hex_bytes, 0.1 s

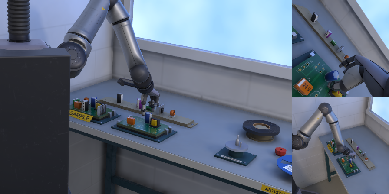R 51 643 1791, 0 100 0, 56 0 83, 32, tips 13 8 105, 13 71 106, 5 36 61, -9 34 54. Base. Camera 715, 2 31 95, 100 -6 0

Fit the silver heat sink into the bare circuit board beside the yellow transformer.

82E8CB79A800800800928800800800800800800800800800800800800800800800
